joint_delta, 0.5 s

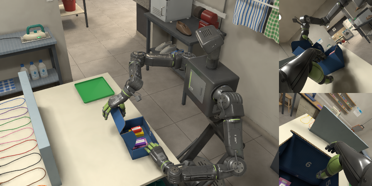R joints 94 22 -88 93 52 -80 74, 583 -33 219, 13 -1 -99, 99 0 13, 88, tips 15 -5 124, 21 99 125, 4 98 125, -13 98 122, -28 99 105. L joints 18 47 -27 89 131 -64 -89, 426 160 56, 10 -69 -71, -10 71 -70, 67, tips 15 -6 124, 21 -87 126, 4 -88 125, -13 -88 121, -27 -87 109. Torso joints 457. Base. Camera 835 1027 1180, -28 -75 -60, -94 35 0

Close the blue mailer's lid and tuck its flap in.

R498503508505529485493499t500501500i500500500m500500500r500500500l500500500 L503501486496481507510485t500500500i500501500m501524497r500500500l500500500
